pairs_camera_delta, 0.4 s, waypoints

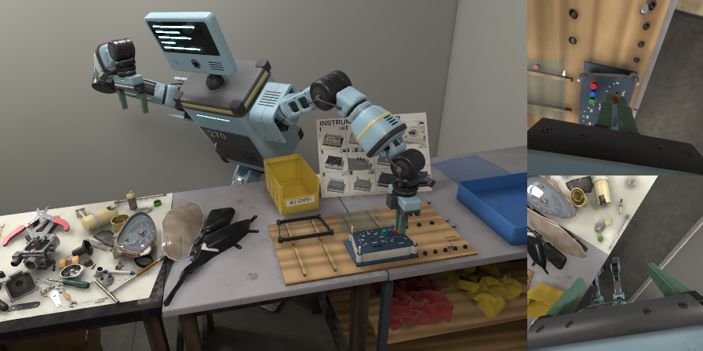R -475 -250 1468, 7 89 45, -81 -22 55, 110. L 401 153 1171, 6 89 46, 13 45 -88, 11. Base. Camera 792, -7 -89 -46

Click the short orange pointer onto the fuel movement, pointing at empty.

R: position x=+0 y=+0 z=+0 | L: position x=+0 y=+13 z=+3 rotation rx=-0.5 ry=-0.9 rz=-0.3 grip=-11 | base forward=+0 left=+0 turn_left=+0.0
